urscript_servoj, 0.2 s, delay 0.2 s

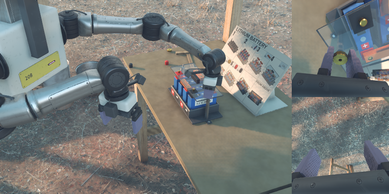R joints 100 31 -84 83 -83 97 -41, 597 -155 1218, 5 6 -100, 100 6 5, 94. L joints 84 41 -95 56 -87 82 -152, 652 405 997, -3 -1 -100, -24 97 0, 29. Torso joints 403. Base. Camera 1061 -744 1843, -44 68 -58, 85 52 -3
servoj([1.7412, 0.5382, -1.4717, 1.4425, -1.4518, 1.6974, -0.7083]) # right
rq_move(0) # right
servoj([1.4664, 0.7201, -1.6618, 0.9729, -1.5256, 1.4250, -2.6493]) # left
rq_move(177) # left
set_torso([0.403])
set_base([0.000, 0.000, 0.0000])

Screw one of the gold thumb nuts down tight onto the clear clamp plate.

servoj([1.4651, 0.7211, -1.6593, 0.9788, -1.5338, 1.4241, -2.8094]) # left
rq_move(136) # left
set_base([0.000, 0.000, 0.0001])
